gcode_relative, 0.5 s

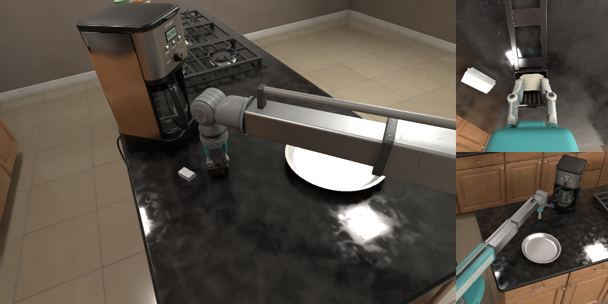R 154 922 23, 1 0 -100, 47 -89 0, 26. Camera -343 643 568, 68 34 -66, 37 -92 -9

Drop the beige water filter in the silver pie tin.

G91 G1 X-0.1 Y0.3 Z6.5 A0.0 B0.0 C0.0 S21.8
